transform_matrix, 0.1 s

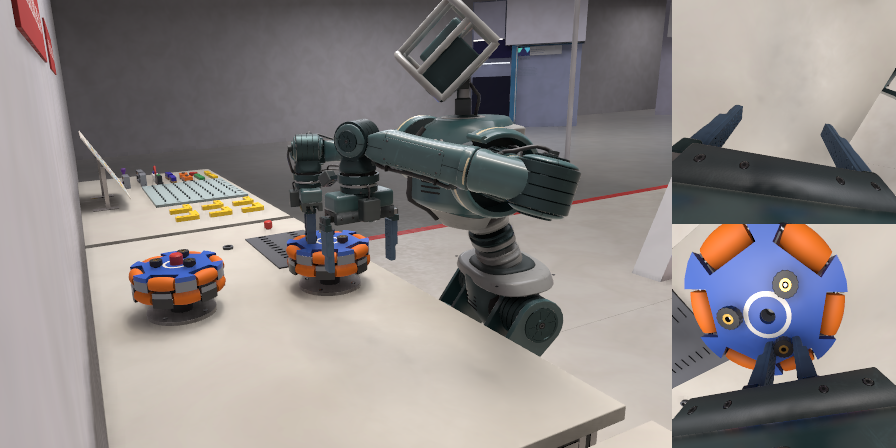R 403 -1 122, 1 -1 -100, 2 100 -1, 24. L 361 339 173, 0 -1 -100, -96 -27 0, 110. Base. Camera 566 1235 480, -17 -95 -26, -98 19 -4
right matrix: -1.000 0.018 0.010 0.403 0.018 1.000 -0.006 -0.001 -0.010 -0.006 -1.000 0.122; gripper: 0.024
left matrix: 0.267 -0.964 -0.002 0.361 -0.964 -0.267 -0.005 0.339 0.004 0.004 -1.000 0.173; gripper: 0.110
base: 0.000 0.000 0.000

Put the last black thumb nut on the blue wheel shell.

right matrix: -0.878 0.478 0.001 0.401 0.478 0.878 -0.001 -0.001 -0.001 -0.001 -1.000 0.120; gripper: 0.001
left matrix: 0.267 -0.964 -0.001 0.361 -0.964 -0.267 -0.005 0.339 0.005 0.003 -1.000 0.173
